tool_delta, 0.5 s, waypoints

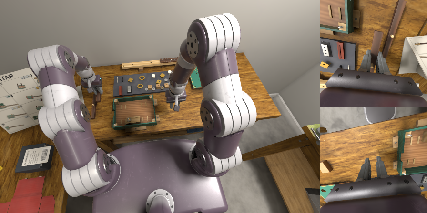R 76 669 369, 0 100 0, -99 0 -14, 20. L -370 698 479, 0 100 0, -99 0 -14, 19. Base. Camera 779, 0 88 48, 100 0 0

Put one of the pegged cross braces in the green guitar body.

R490439500500500500500 L563450477500501500481
